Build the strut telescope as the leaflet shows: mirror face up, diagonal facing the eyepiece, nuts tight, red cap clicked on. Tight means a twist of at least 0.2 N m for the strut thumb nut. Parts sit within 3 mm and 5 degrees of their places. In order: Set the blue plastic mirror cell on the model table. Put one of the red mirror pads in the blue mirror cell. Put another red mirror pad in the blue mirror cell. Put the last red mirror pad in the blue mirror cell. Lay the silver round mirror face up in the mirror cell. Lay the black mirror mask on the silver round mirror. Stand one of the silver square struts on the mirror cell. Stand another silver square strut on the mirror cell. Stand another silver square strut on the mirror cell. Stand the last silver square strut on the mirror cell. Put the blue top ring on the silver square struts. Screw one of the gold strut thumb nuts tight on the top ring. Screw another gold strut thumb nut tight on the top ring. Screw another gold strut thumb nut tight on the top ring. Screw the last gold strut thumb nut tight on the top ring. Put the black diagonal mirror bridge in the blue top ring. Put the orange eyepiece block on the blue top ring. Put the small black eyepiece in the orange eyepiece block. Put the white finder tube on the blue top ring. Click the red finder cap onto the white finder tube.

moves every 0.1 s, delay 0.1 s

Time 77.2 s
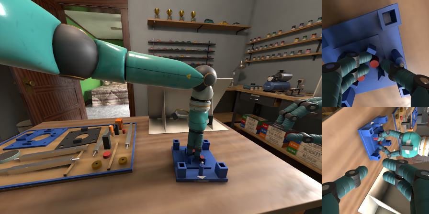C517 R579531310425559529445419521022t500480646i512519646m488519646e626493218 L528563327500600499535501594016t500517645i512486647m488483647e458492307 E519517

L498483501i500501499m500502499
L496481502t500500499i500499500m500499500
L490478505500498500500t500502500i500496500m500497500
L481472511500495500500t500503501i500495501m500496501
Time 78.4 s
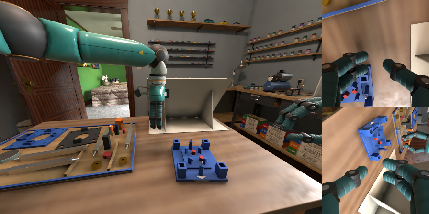C517 R579531309425559529445419521022t500480646i512519646m488519646e626493218 L494547346500600499509501600022t500520645i512481647m488481647e429482310 E519517

L453506526500491500500
L453507526500491500500
L454506526500491500500
L456506523500492500500
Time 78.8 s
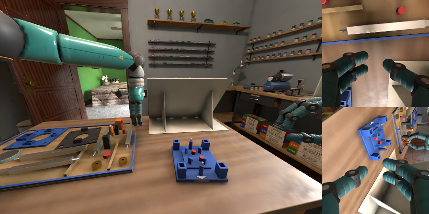C517 R579531309425559529445419521022t500480646i512519646m488519646e626493218 L471550358500600498492502600022t500520645i512481647m488481647e417482308 E519517

L462505520501493500500
L471505516501494500500
L482503511500496501500
L492501505
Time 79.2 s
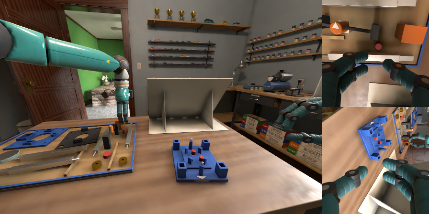C517 R579531309425559529445419521022t500480646i512519646m488519646e627493218 L457552365500600499483501599022t500520645i512481647m488481647e413483306 E519517

hold
hold
L500510500500502500500
L500519500500503500500
